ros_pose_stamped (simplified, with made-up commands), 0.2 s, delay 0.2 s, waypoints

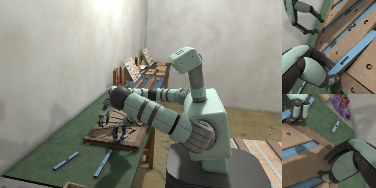R 611 -150 66, 0 0 -100, 34 94 0, 26, tips 13 20 105, 17 59 106, 3 58 105. L 490 -58 41, 8 21 -97, -95 31 -1, 13, tips 13 -26 104, 18 -51 105, 3 -52 105. Base. Camera 184 867 638, 19 -93 -32, -98 -21 4
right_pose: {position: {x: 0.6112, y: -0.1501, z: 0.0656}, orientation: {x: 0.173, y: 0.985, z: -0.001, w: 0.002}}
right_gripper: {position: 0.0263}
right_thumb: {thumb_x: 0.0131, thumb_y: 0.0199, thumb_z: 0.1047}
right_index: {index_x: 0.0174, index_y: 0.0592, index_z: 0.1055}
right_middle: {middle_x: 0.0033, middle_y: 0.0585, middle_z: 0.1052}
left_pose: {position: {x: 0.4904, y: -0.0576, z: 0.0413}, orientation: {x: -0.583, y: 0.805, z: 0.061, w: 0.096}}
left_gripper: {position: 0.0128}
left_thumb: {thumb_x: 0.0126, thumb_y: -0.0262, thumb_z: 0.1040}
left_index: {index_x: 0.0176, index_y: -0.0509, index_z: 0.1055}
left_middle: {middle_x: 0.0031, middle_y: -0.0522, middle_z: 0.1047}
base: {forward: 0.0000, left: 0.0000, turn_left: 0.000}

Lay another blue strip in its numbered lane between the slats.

right_pose: {position: {x: 0.6111, y: -0.1494, z: 0.0658}, orientation: {x: 0.170, y: 0.985, z: -0.002, w: 0.002}}
right_gripper: {position: 0.0276}
right_thumb: {thumb_x: 0.0129, thumb_y: 0.0198, thumb_z: 0.1047}
right_index: {index_x: 0.0177, index_y: 0.0594, index_z: 0.1057}
right_middle: {middle_x: 0.0034, middle_y: 0.0576, middle_z: 0.1052}
left_pose: {position: {x: 0.4778, y: -0.0915, z: 0.0373}, orientation: {x: -0.583, y: 0.805, z: 0.057, w: 0.092}}
left_gripper: {position: 0.0003}
left_thumb: {thumb_x: 0.0136, thumb_y: -0.0381, thumb_z: 0.1008}
left_index: {index_x: 0.0171, index_y: -0.0412, index_z: 0.1022}
left_middle: {middle_x: 0.0033, middle_y: -0.0491, middle_z: 0.1036}
base: {forward: -0.0001, left: 0.0007, turn_left: 0.000}
